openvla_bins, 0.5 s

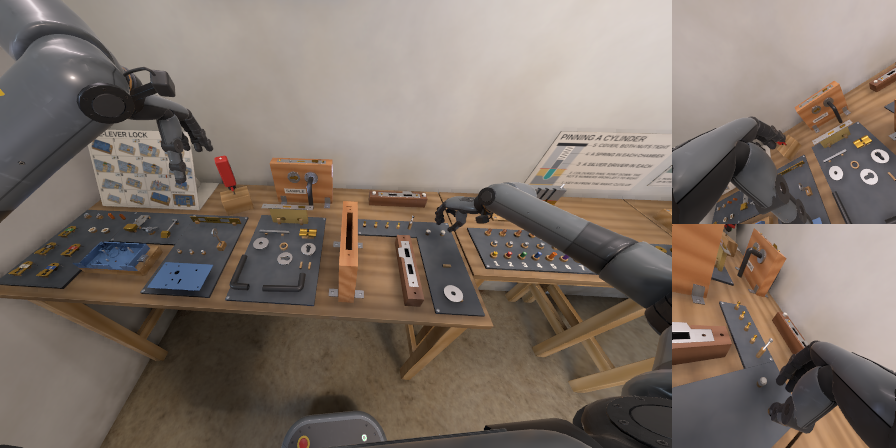R 373 1 762, -4 67 74, -52 -64 56, 25, tips 17 26 123, 25 67 125, 6 67 124, -13 40 66. L -284 -128 442, 0 70 71, 7 71 -70, 96, tips 17 13 122, 29 -106 123, 6 -107 125, -18 -107 121. Base. Camera 613, 0 -70 -71

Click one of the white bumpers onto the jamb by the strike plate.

138 124 136 130 137 138 63 128 125 130 128 129 129 128 130 129 128 127 129 128 128 128 128 128 128 255 128 128 128 128 128 128 128 128 128 128 128 128 128 128 128
